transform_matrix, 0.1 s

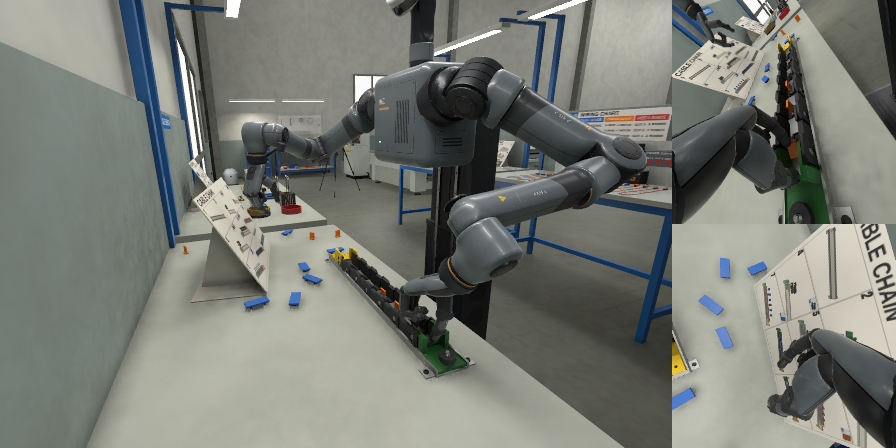R 452 -206 189, -47 -30 -83, 71 43 -56, 25, tips 17 17 123, 26 75 125, 6 44 75, -13 41 66. L 252 360 40, 11 0 -99, -35 94 -4, 20, tips 17 -21 124, 26 -70 124, 6 -44 75, -13 -40 67. Base. Camera 578 838 410, -30 -91 -27, -95 32 -3
right matrix: -0.522 0.710 -0.473 0.452 0.853 0.426 -0.302 -0.206 -0.013 -0.560 -0.828 0.189; gripper: 0.025; thumb: 0.017 0.017 0.123; index: 0.026 0.075 0.125; middle: 0.006 0.044 0.075; ring: -0.013 0.041 0.066
left matrix: -0.931 -0.349 0.108 0.252 -0.352 0.936 -0.003 0.360 -0.101 -0.041 -0.994 0.040; gripper: 0.020; thumb: 0.017 -0.021 0.124; index: 0.026 -0.070 0.124; middle: 0.006 -0.044 0.075; ring: -0.013 -0.040 0.067
base: 0.000 0.000 0.000

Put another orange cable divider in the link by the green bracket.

right matrix: -0.522 0.710 -0.473 0.453 0.853 0.426 -0.302 -0.206 -0.013 -0.561 -0.828 0.189; middle: 0.006 0.044 0.074; ring: -0.013 0.040 0.066
left matrix: -0.931 -0.349 0.107 0.252 -0.351 0.936 -0.001 0.357 -0.100 -0.039 -0.994 0.038; index: 0.026 -0.073 0.125; middle: 0.006 -0.044 0.074
